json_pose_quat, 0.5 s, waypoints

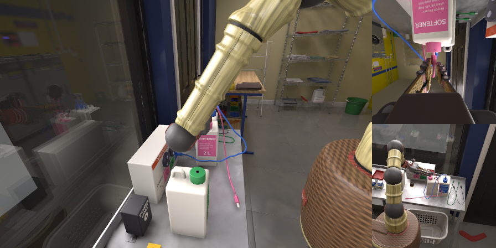R 590 -53 256, 7 -98 -18, 100 7 -2, 14. Camera 383 574 539, 39 -81 -44, -91 -41 -5
{"arm": {"position": [0.590, -0.053, 0.256], "rotation": [0.464, 0.518, 0.567, -0.442], "gripper": 0.014}}

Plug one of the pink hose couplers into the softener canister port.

{"arm": {"position": [0.588, -0.054, 0.249], "rotation": [0.454, 0.525, 0.570, -0.439], "gripper": 0.000}}
